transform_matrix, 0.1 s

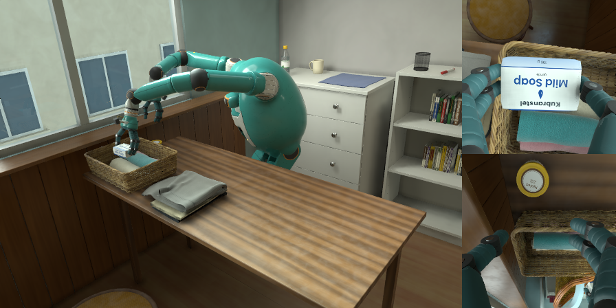R 574 -125 959, 26 18 -95, -57 82 0, 77, tips 0 -48 145, 12 46 147, -12 46 147. L 722 237 946, 34 23 -91, 58 -82 1, 87, tips 0 54 145, 12 -50 147, -12 -49 147. Base. Camera 651 1836 1557, -23 -89 -40, -96 27 -6
right matrix: -0.778 -0.571 0.261 0.574 -0.543 0.821 0.179 -0.125 -0.317 -0.003 -0.949 0.959; gripper: 0.077; thumb: 0.000 -0.048 0.145; index: 0.012 0.046 0.147; middle: -0.012 0.046 0.147
left matrix: 0.743 0.579 0.335 0.722 0.531 -0.816 0.231 0.237 0.407 0.006 -0.913 0.946; gripper: 0.087; thumb: 0.000 0.054 0.145; index: 0.012 -0.050 0.147; middle: -0.012 -0.049 0.147
base: 0.000 0.000 0.000

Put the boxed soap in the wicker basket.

right matrix: -0.778 -0.571 0.260 0.574 -0.543 0.821 0.177 -0.126 -0.315 -0.003 -0.949 0.959
left matrix: 0.743 0.578 0.337 0.723 0.530 -0.816 0.230 0.237 0.408 0.008 -0.913 0.946; gripper: 0.072; thumb: 0.000 0.042 0.146; index: 0.012 -0.039 0.147; middle: -0.012 -0.039 0.147
base: -0.004 0.009 -0.047
